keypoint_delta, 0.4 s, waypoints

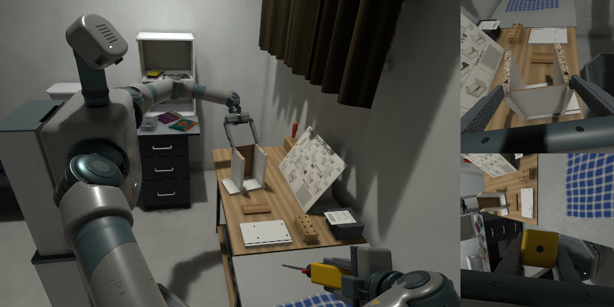R 235 515 399, -11 69 71, -3 71 -70, 42. L 102 684 1317, 28 64 -71, -93 -1 -37, 128. Base. Camera 909, 2 50 87, 100 -4 0

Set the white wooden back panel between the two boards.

R500499500500507493500493507 L499475505501501499500502502 B500500500
